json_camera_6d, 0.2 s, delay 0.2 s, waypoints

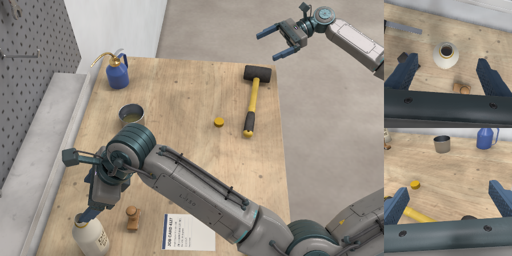R 261 -282 1232, -90 43 1, -35 -74 57, 110. L -221 148 760, -55 54 63, -7 -79 61, 80. Camera 1878, 1 -61 -79
{"right": {"position": [0.261, -0.282, 1.232], "rotation": [-0.250, -0.512, -0.822, -0.349, -0.744, 0.570], "gripper": 0.110}, "left": {"position": [-0.221, 0.148, 0.760], "rotation": [-0.832, -0.293, -0.471, -0.069, -0.788, 0.612], "gripper": 0.080}}

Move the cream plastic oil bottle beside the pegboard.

{"done": true}
